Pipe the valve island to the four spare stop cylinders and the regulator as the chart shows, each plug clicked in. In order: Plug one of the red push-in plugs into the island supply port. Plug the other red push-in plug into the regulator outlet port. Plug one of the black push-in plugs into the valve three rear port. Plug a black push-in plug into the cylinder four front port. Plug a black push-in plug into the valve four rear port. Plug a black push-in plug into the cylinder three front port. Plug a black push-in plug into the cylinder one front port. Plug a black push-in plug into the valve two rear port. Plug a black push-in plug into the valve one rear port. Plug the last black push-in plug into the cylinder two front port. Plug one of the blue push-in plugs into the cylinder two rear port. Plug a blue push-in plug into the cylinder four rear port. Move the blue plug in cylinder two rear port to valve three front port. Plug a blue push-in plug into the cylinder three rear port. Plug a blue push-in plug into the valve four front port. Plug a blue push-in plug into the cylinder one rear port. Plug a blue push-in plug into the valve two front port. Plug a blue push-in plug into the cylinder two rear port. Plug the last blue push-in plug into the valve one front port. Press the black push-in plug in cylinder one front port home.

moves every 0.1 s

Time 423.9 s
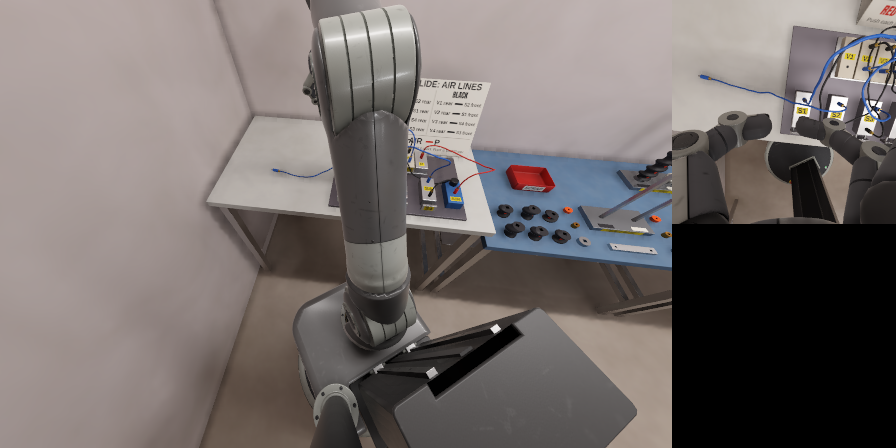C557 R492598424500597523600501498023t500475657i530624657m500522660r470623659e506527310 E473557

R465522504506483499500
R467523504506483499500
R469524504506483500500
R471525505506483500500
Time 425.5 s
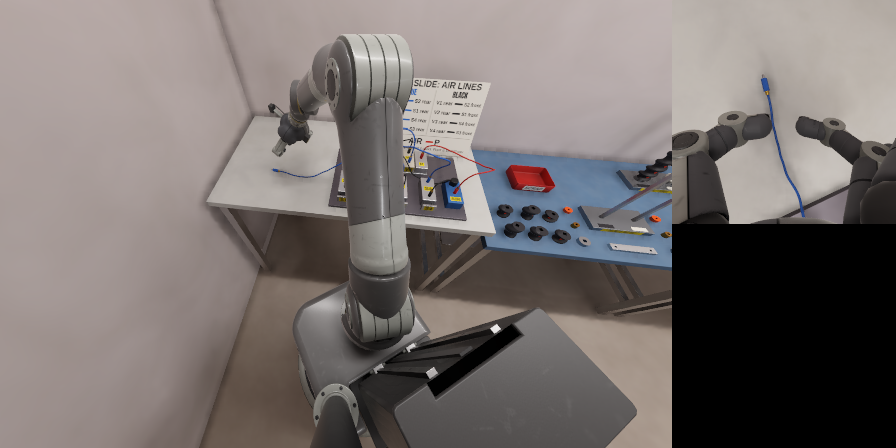C557 R447646430458585531549493587023t500475657i530624657m500522660r470623659e509537328 E473557

R481538505503483505500
R482537505502486504500
R485534505502489504500
R488527503501493503500
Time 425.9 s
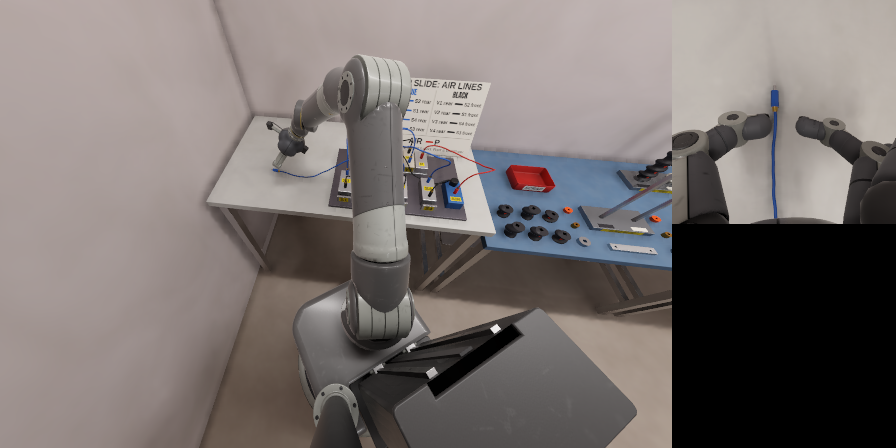C557 R439661432448582523531492595023t500475657i530624657m500522660r470623659e514548342 E473557

R493520503501497502500
R496510502
R499504500
hold
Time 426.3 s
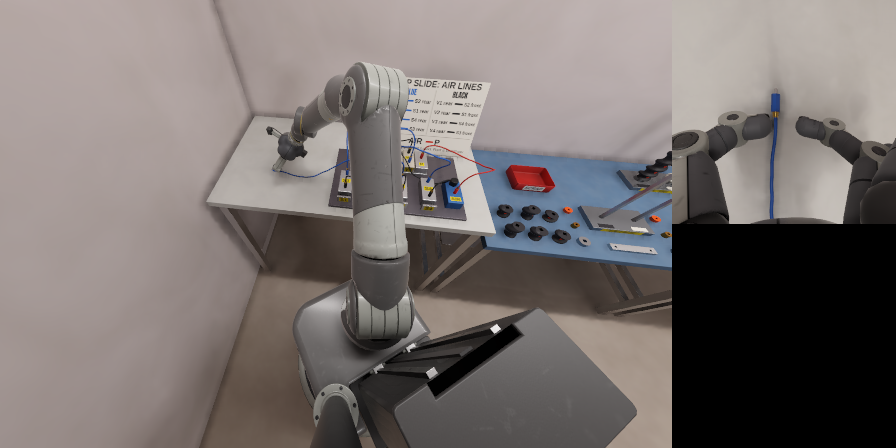C557 R437665432447581523530492595023t500475657i530624657m500522660r470623659e514552346 E473557

hold
R495509501500499500500
R490518501500497501500
R489525501
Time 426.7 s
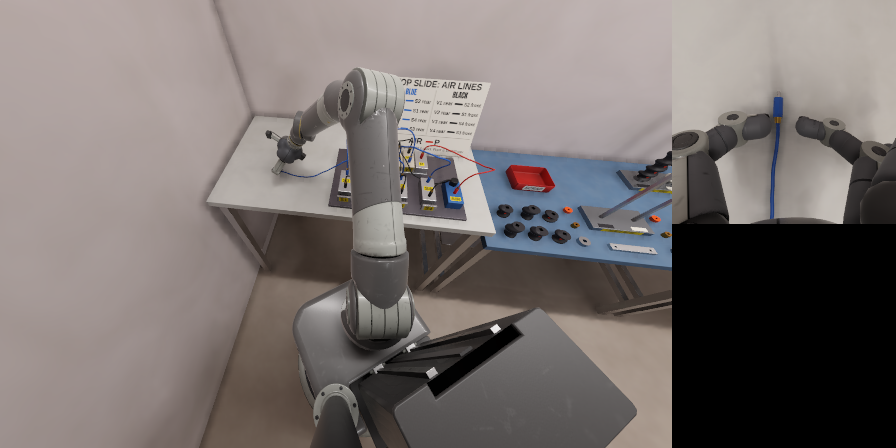C557 R435670433446581522527492596023t500475657i530624657m500522660r470623659e514555348 E473557

R492524501500498500500
R495518499500499500500
R498512500
R501506500
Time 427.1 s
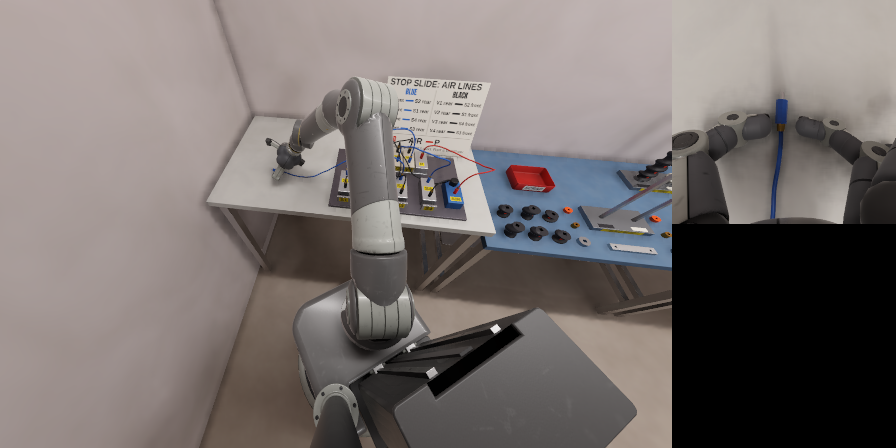C557 R432677433446581521526492596023t500475657i530624657m500522660r470623658e513561352 E473557

R501502500
hold
Rt500504500m500496500
Rt500505500m500495500
Rr500501499
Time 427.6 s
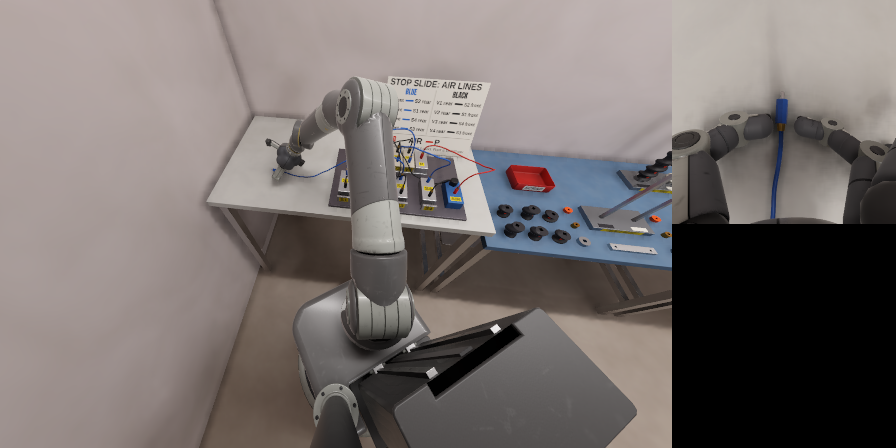C557 R433678433446581522526491596018t500478657i530624657m500520660r470623658e513561352 E473557

Rt500504500m500495500
Rm500495500
Rt500503500m500495500
Rt500503500m500495500
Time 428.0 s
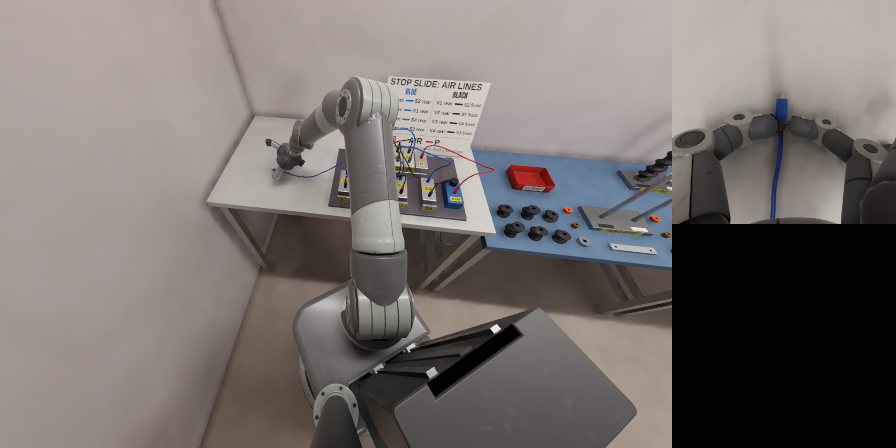C557 R433678433446581522526491596009t500481658i530624657m500514660r470623658e513561352 E473557

Rt500504500m500495500
Rt500504500m500495500
Rt500502498m500495497
R500501500i500497503r500499500
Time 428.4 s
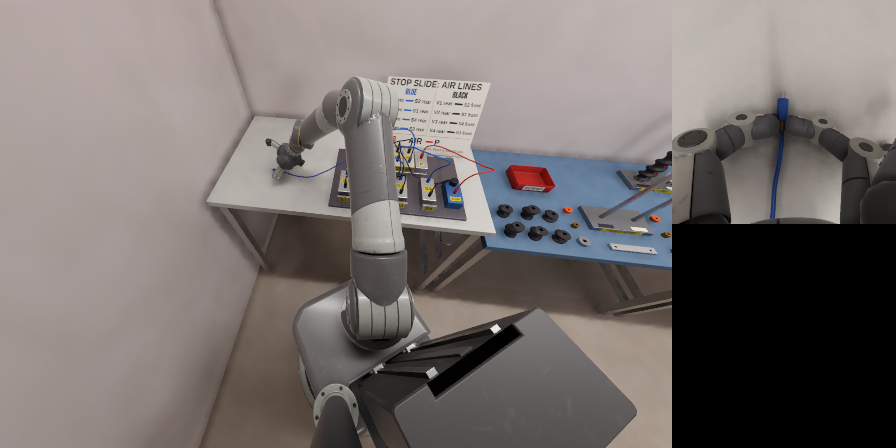C557 R433677433446581522526491596005t500483658i530624657m500511661r470623659e513561352 E473557

R500498500i500495504r500499501
R500493500t500504498i500494505m500494497r500498502
R500487499t500505498i500494505m500493497r500498501
R500483500t500506498i500495504r500498501
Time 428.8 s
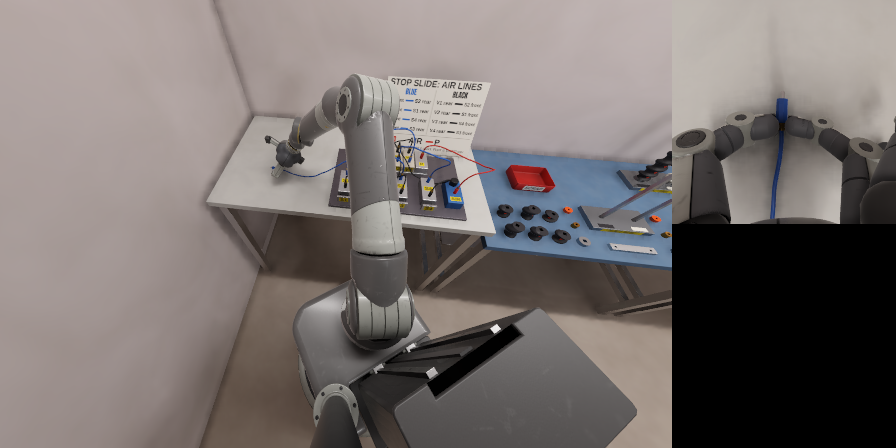C557 R433673433446581521526492596005t500483658i530618663m500511660r470619662e513559351 E473557

R500484500t500506497i500494504m500492495r500498502
R500487500t500507497i500493505m500490495r500492506
R500493500t500507496i500492505m500489494
Ri500492505r500492506
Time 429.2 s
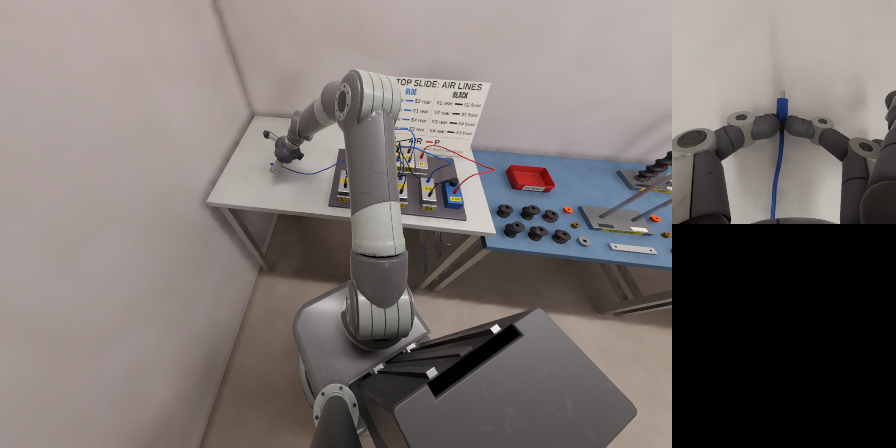C557 R432669433446581521526492596005t500483658i530610668m500511661r470612667e512556349 E473557

Rt500508496i500492505m500488493r500493505
Rt500508495i500493504m500487492r500493504
R501498500t500509495i500493504m500486492r500495503
R503492500i500493503r500496502
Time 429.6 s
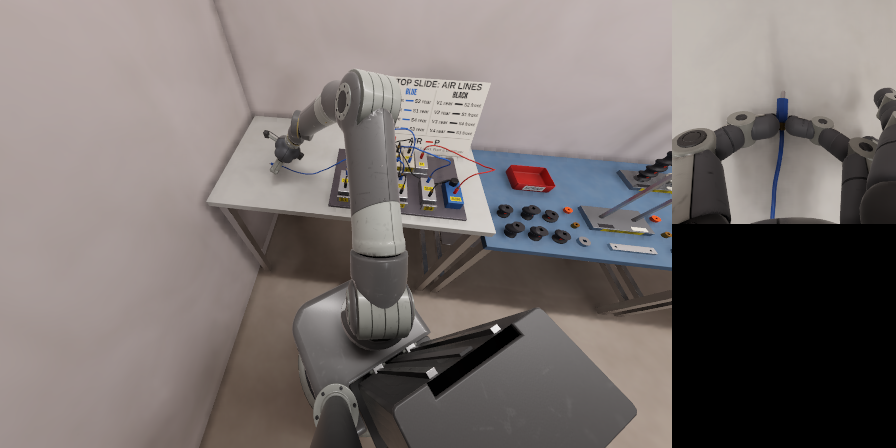C557 R433668433446581521526493596005t500483658i530601673m500511661r470605671e513556349 E473557

R507485500500501499500i500494503r500494503
R516475500500503498500
R524468500500504497500i500497502r500494503
R531463501500504496500t500510494m500484490r500495502
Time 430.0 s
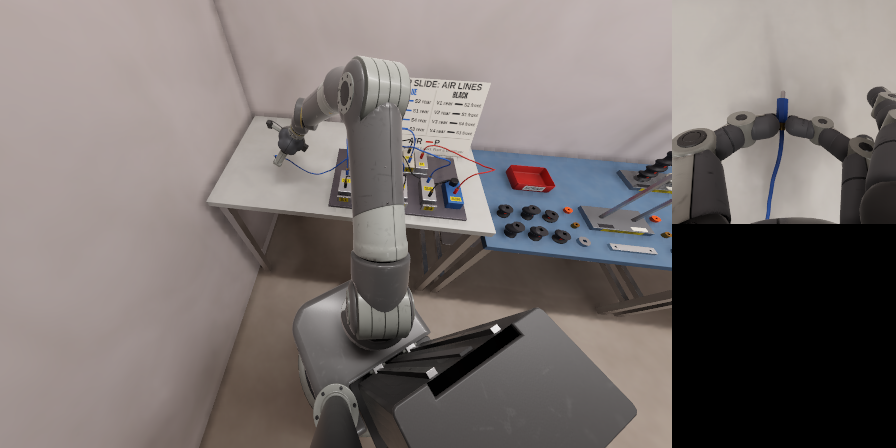C557 R441657433449583524530491595005t500483658i530596676m500511661r470599674e514549343 E473557

R534462501500505495500t500511493m500482489r500495502
R536463501500506495500t500512493i500500499m500481488r500498501
R537463501500506496500t500513493i500502499r500501500
R539465501500505496500t500513492i500504498m500480487r500503499
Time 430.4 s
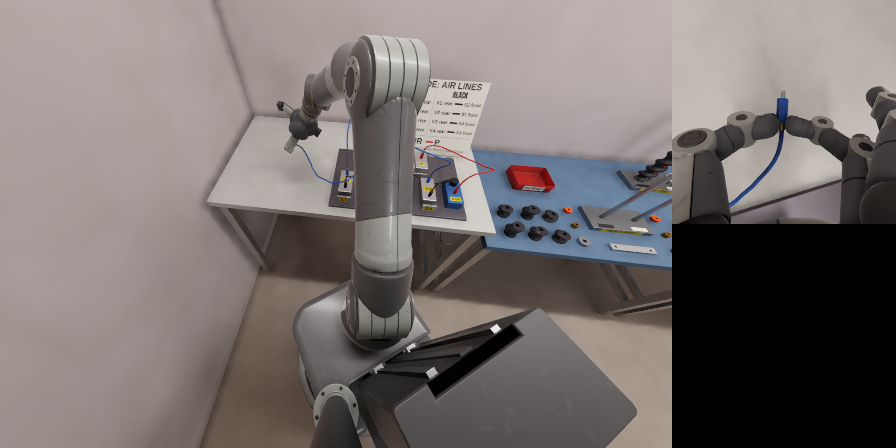C557 R457640434457585529538488592005t500483659i530596675m500511661r470597675e515538331 E473557

R539466501500505497500t500514492i500505498m500479487r500504498
R540466501500505499500t500514491i500504498m500478486
R541467502501505500500r500503498
R542469502501505501500t500515491m500477485
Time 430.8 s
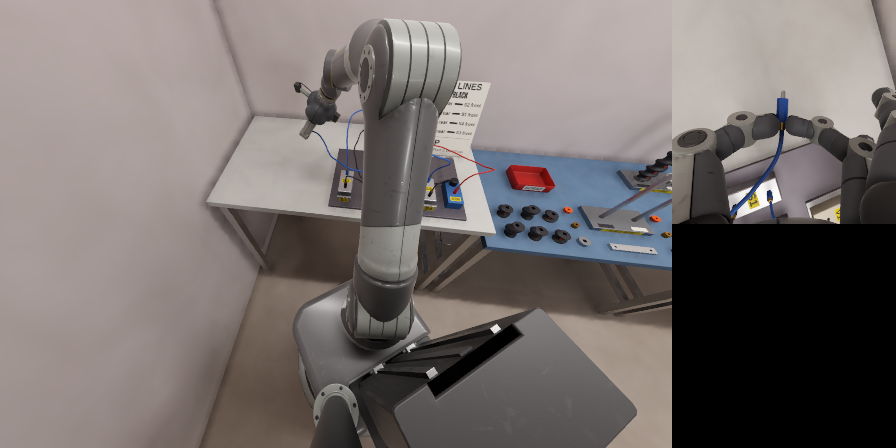C557 R475626435460585534545486588005t500483659i530601673m500511661r470601673e520532322 E473557

R542470501501505502500
R543470501502505503500t500516490m500476483r500499500
R544471502502504504500i500498501m500475483r500498501
R544472502502504505500t500513491i500495503m500479486r500495503
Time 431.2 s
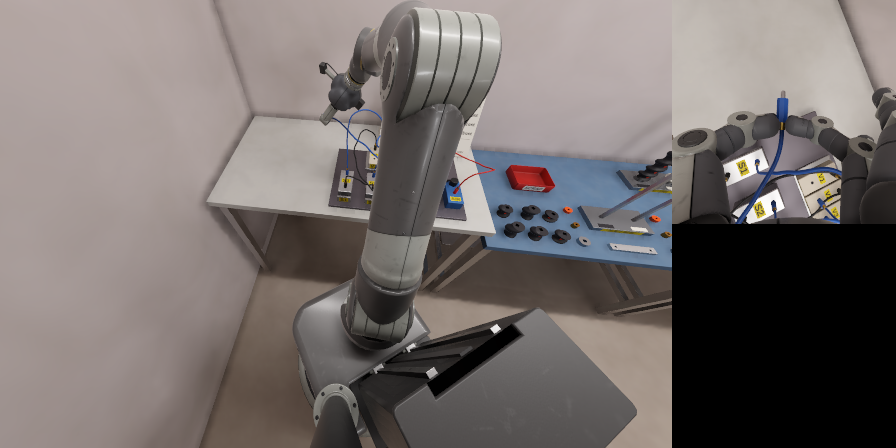C557 R494613436458582539552486584005t500483659i530600674m500511661r470600674e525528314 E473557

R544473502503505505500t500510494i500493503m500484490r500494503
R545473501504505506500t500509494m500485491
R546474501503504506500
R547476502503504506500t500510494m500484490
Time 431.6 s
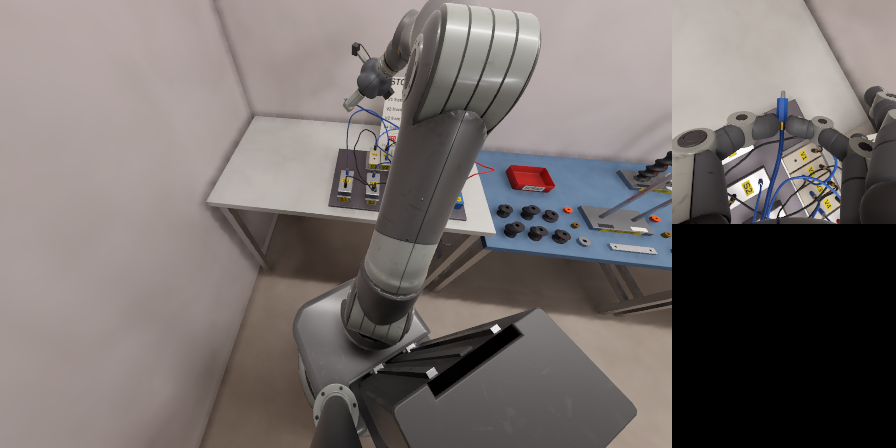C557 R514601436455576546559487580005t500483659i530594676m500511661r470595676e531526309 E473557

R547480502502504505500t500512493i500501500m500481488
R549485502501504502500i500500501m500482489
R548494503499504499500t500509494i500499500m500485491r500499501e516505505
R538511504495502494500i500499500
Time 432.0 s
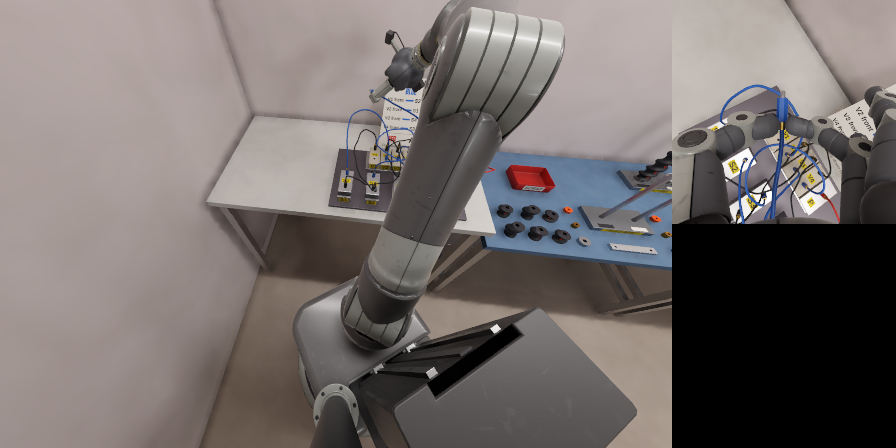C557 R535596438457576549564488576005t500483659i530593677m500511661r470594676e537527310 E473557

R526527504492500488500
R511536504490499485500t500510494m500484490
R502537503490498484500t500512493i500501500m500481488r500501499
R498535502490498484500t500514491m500479486
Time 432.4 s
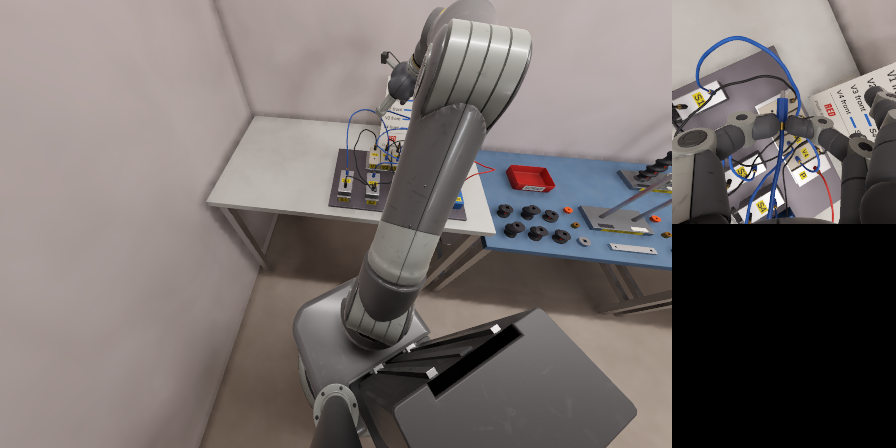C557 R540611439473589536559486579005t500483659i530594676m500511661r470594677e537531318 E473557

R497532502490499484500t500515490m500476483
R497529501490499484500t500517489m500474481
R497526501490499484500t500519488m500471479
R497523502490499483500t500519487
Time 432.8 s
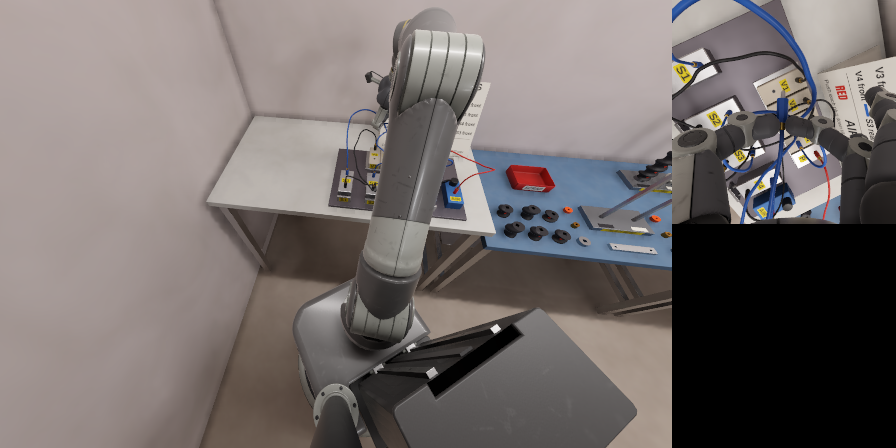C557 R540624439494597522555485582005t500483659i530594676m500511661r470595676e531536327 E473557

R497521502490499483500
R497520501490500484500
R497518501490500484500
R497519501490500483500
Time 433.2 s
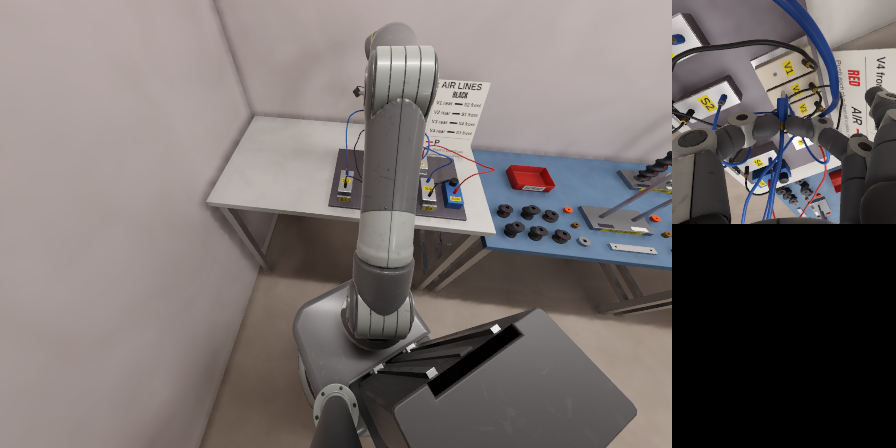C557 R540632439518598507551485585004t500484659i530594676m500511661r470595676e522543336 E473557

R497521501490500483500
R498524501490499484500
R499527501490499484500
R500529501491500485500
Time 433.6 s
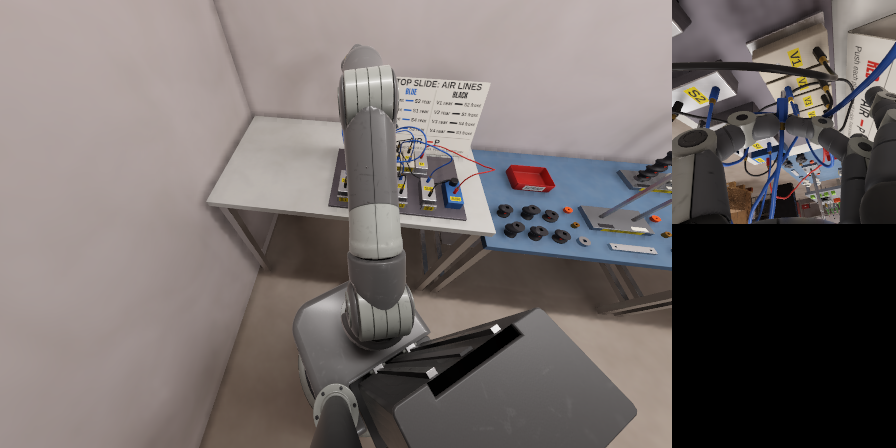C557 R541643439540591493547486587004t500484659i530594676m500511661r470595676e512554347 E473557

R501530500493500488500t500518489m500473481r500499501
R502526499495500491500t500520487m500470478
R502519499497500494500t500517489i500498501m500474482r500498501
R501511499498500497500t500513492i500495502m500479487r500495502
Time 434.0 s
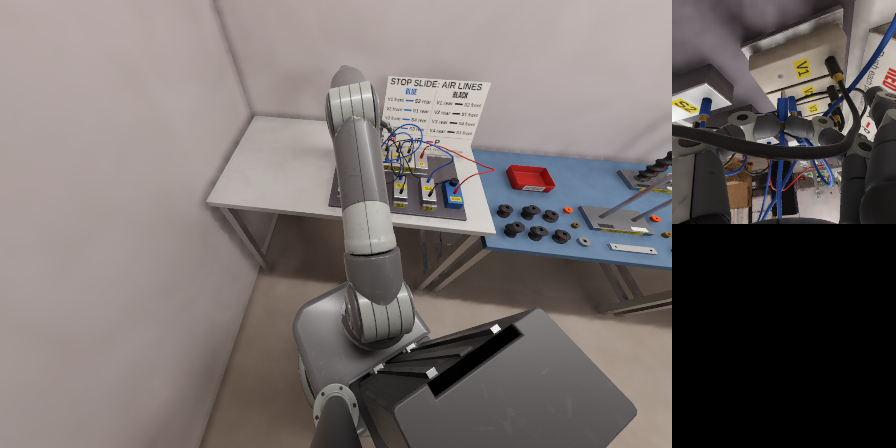C557 R542653439551585487546486588004t500484659i530594677m500511661r470593677e507563353 E473557

Rt500510494m500483491
Ri500499500r500499500
Ri500502499r500502499
hold
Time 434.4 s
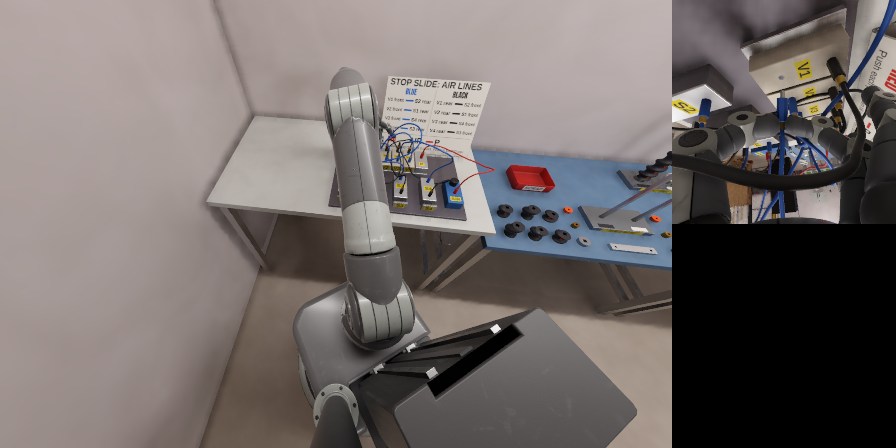C557 R542653439551585487545487588004t500484659i530592677m500511662r470592677e506564354 E473557

hold
R499502500i500502499m500483490r500502499
R499505500500500499500
R499508500
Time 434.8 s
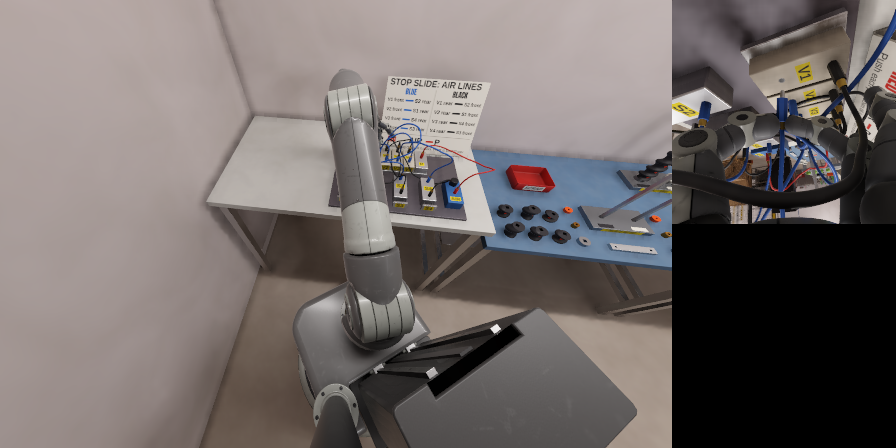C557 R541655439552585487545486588004t500484659i530594677m500511662r470594676e506565354 E473557

R499510500500499499500
R500509500
R501507500
R502504499
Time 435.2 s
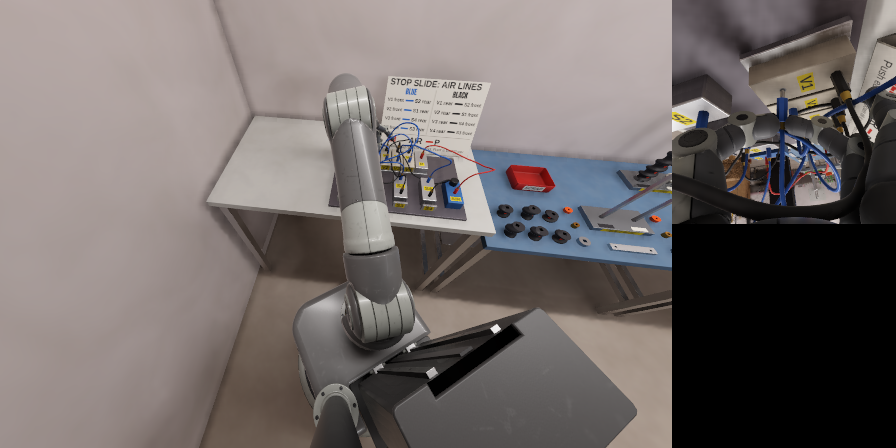C557 R541658439552584487544486588004t500484659i530594676m500511662r470594676e505566355 E473557

R503503498
R504503498
R504504498
R501503500
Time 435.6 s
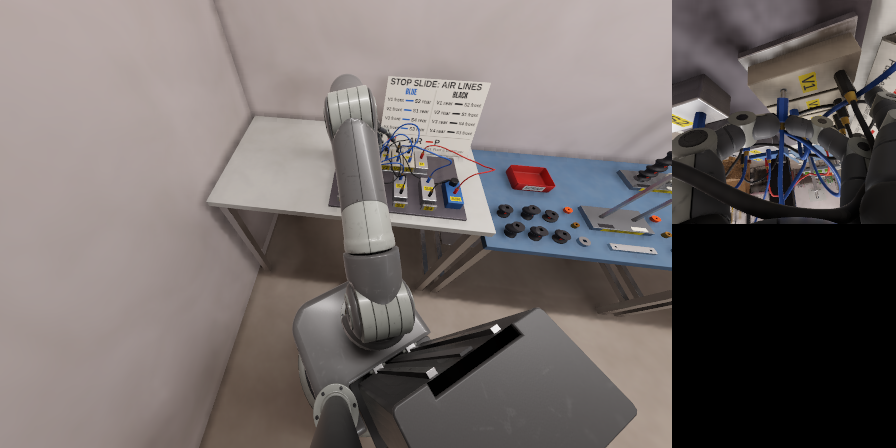C557 R543659438552584487544486589004t500484659i530594676m500511662r470594676e506566355 E473557

Rt500513493i500501500m500481488r500501500
R498501502501500505500t500514491m500478485
R497500503502499511500t500516490m500475483
R496500503502499513500t500518489m500473481
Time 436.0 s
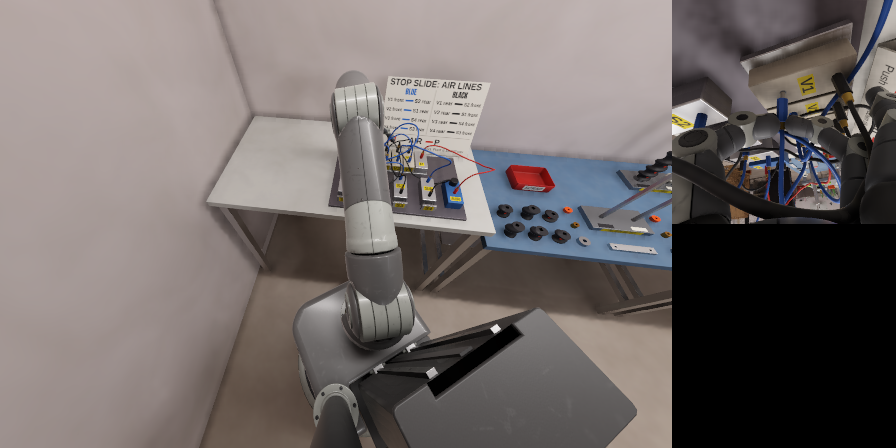C557 R542659439544589489545489589004t500484659i530595676m500511662r470595676e509564354 E473557

R496500503502499513500t500519487m500471478
R496500503502499514500t500520486m500470477
R497501503503499514500
R497501503503499514500
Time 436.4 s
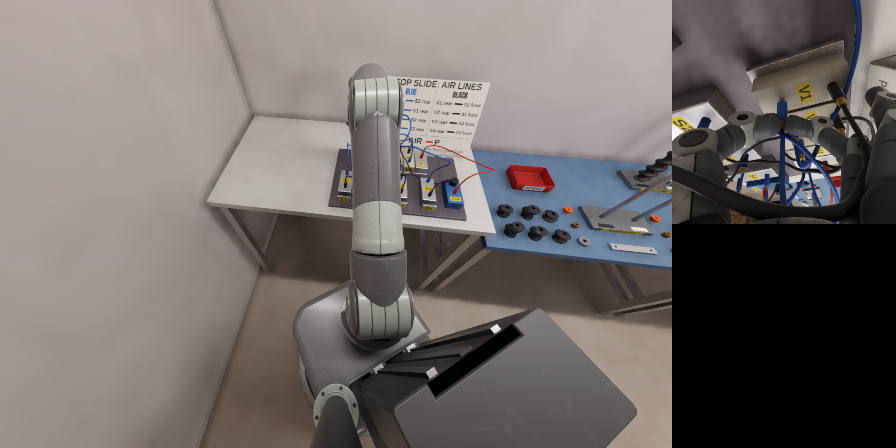C557 R540659440526596493545494589004t500484659i530595676m500511662r470595676e517560352 E473557

R496502503502499513500
R498503502501500509500
R499505501
R498507501
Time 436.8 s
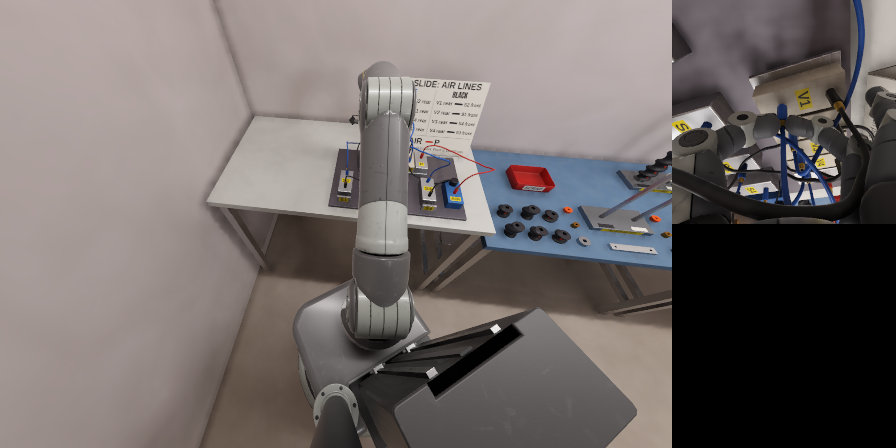C557 R540659441516598494546498589004t500484659i530595676m500511662r470595676e522559352 E473557

R497508501
R497509501
R498509501
R499509500
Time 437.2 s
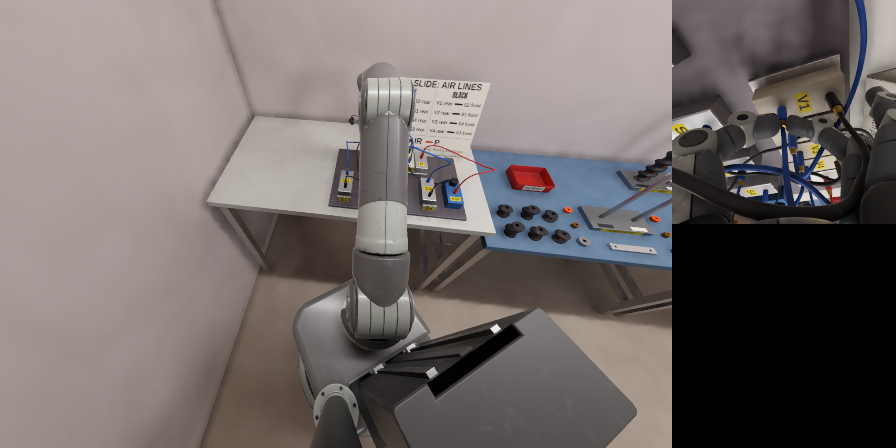C557 R539659442516598494546497589004t500484659i530595676m500512662r470595676e522560352 E473557

R501509499
hold
hold
hold
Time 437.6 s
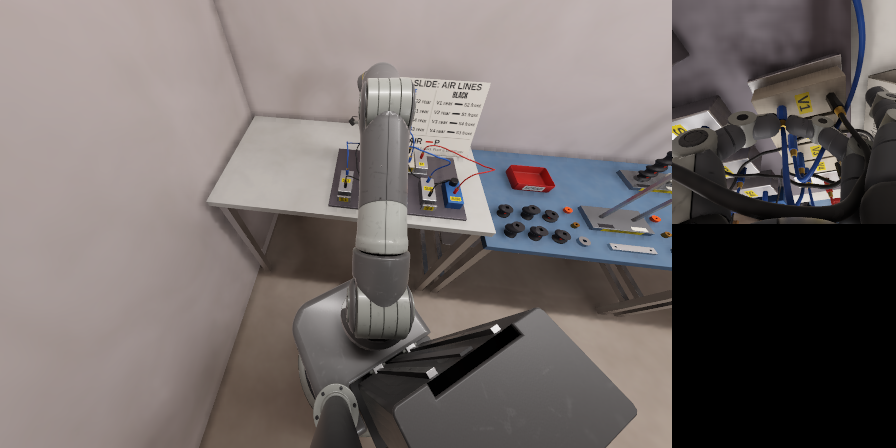C557 R539660441516599494545498589004t500484659i530595676m500512662r470595676e522560352 E473557

hold
hold
hold
hold
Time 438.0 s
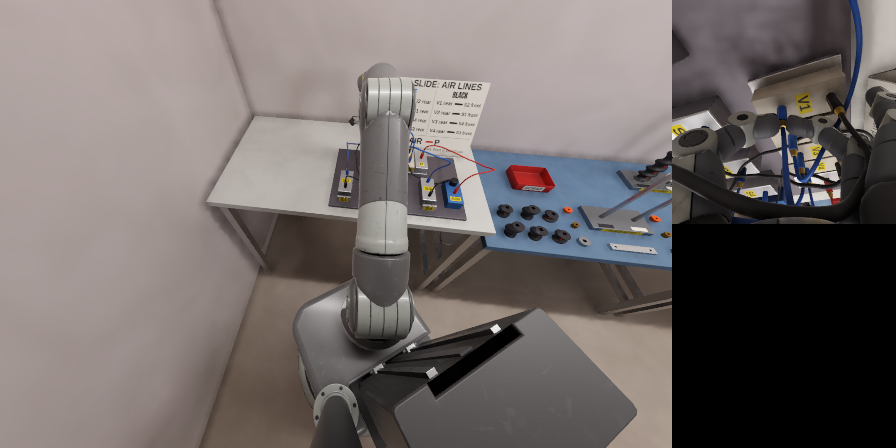C557 R539660441516599495545498589004t500484659i530595676m500512662r470595676e522560352 E473557

hold
hold
hold
hold
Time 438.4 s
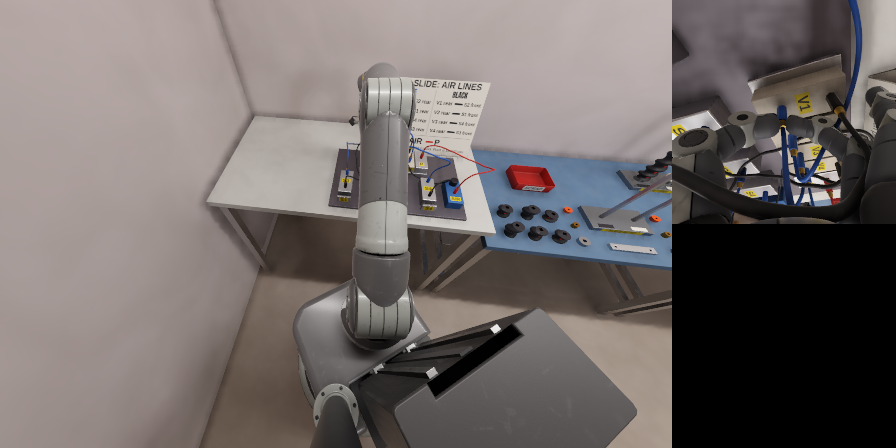C557 R539660441516599495545497589004t500484659i530595676m500512662r470595676e522560352 E473557

hold
hold
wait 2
R500500501500500500500
hold
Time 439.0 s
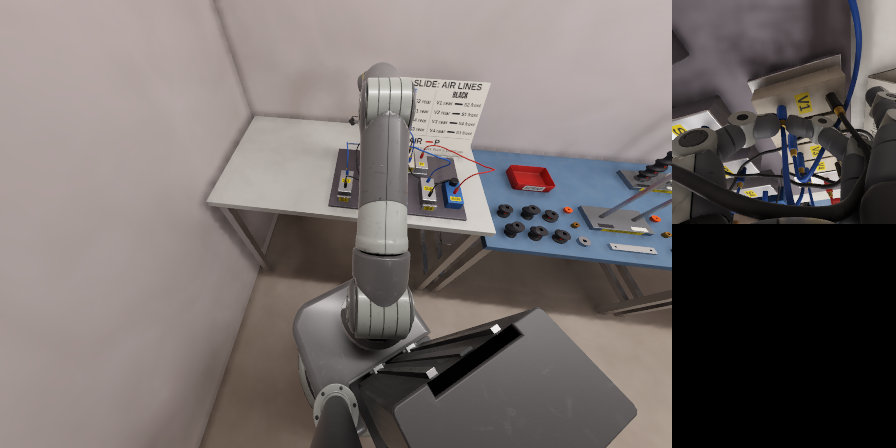C557 R539660441516599494545498589004t500484659i530595676m500511662r470595676e522560352 E473557

R500501500
hold
R500500500
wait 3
Rt500520487
Rt500516490i500506497m500476483r500506497
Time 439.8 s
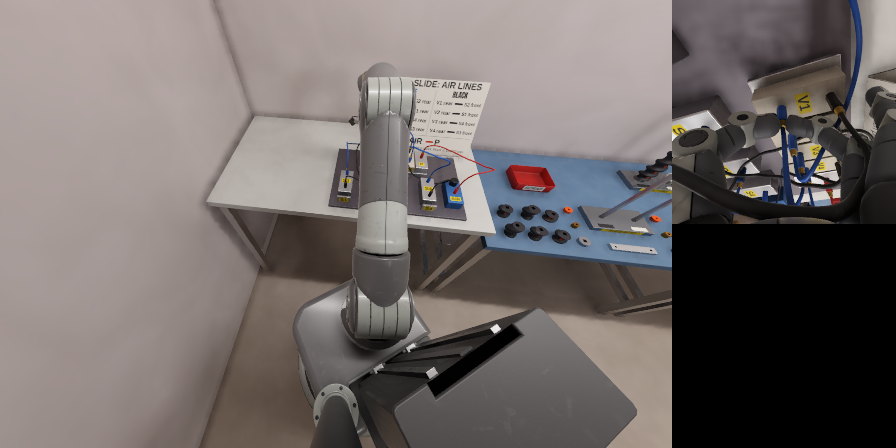C557 R539660441516599495545497589004t500484659i530595676m500511662r470595676e522560352 E473557

Rt500506495i500517491m500491492r500517491
Rt500499498i500521488m500503497r500521487
Rt500497499i500519488m500505498r500519488
Rt500497499i500512491m500506499r500514489
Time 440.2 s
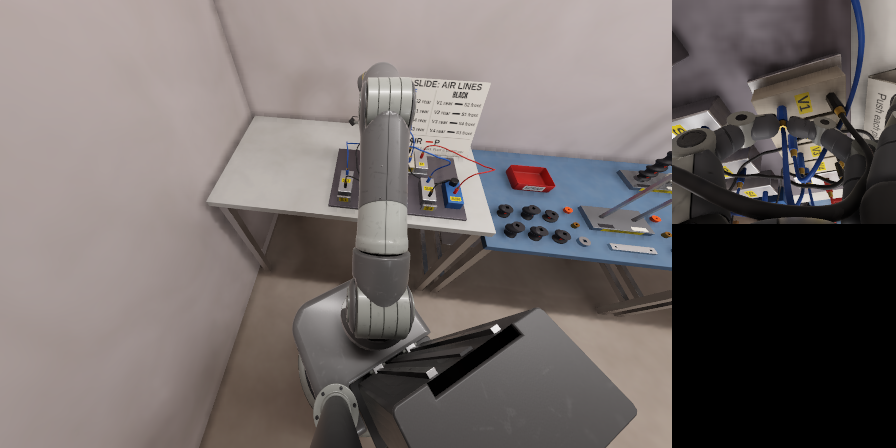C557 R539660441516599495545497589008t500483658i530617664m500514659r470617663e522560352 E473557

Ri500507494m500506500r500510492
Rt500499500i500505496m500504500
Rt500497500i500505496m500506500
R498496501t500495500i500505496m500508500r500504496
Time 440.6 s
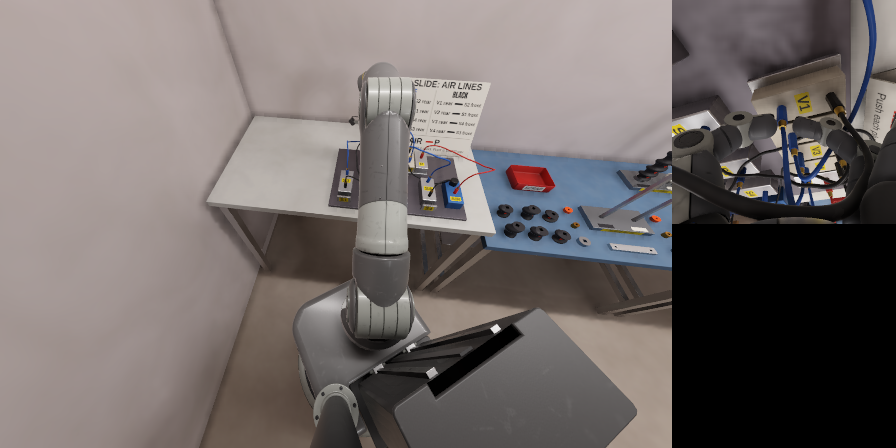C557 R539660441516599495545497589016t500480658i530622659m500520659r470623659e522560352 E473557

R495489501t500495500i500503497m500508500
R492475503
R490462505r500504497
R490453505502500499500m500501501
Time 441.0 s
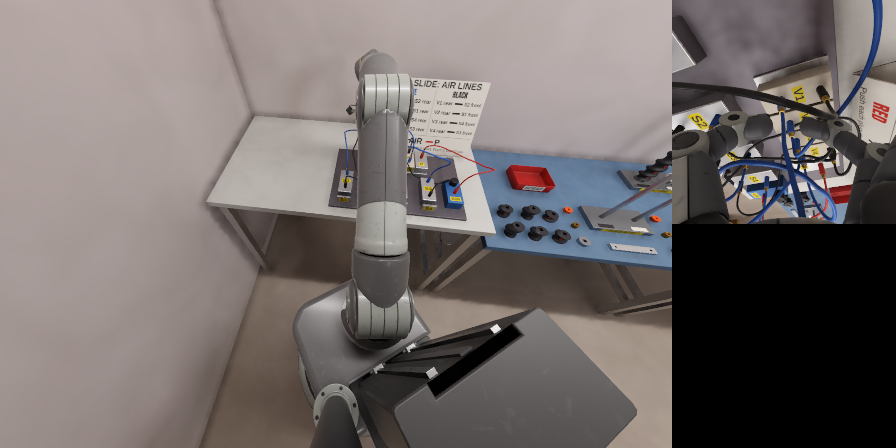C557 R536647443516599495546497589027t500476657i530624657m500526660r470623658e521558350 E473557

R490450504504500498500m500497501r500503497
R492447502505500497500m500496500r500501499
R494446501505500496500m500496500
R496447501505500496500
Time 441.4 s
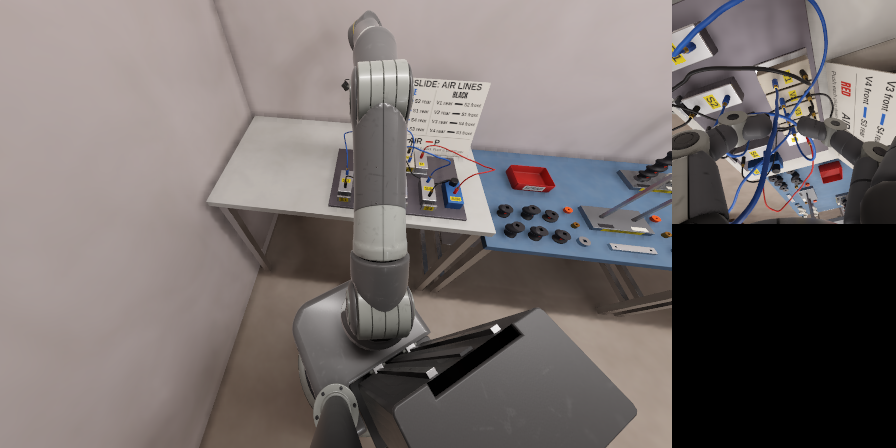C557 R533624444521598503545487588024t500476658i530625657m500523660r470625656e517550344 E473557

R496447500505499497500
R489450497504495498500
R480454494503491498500
R470461491501487498500
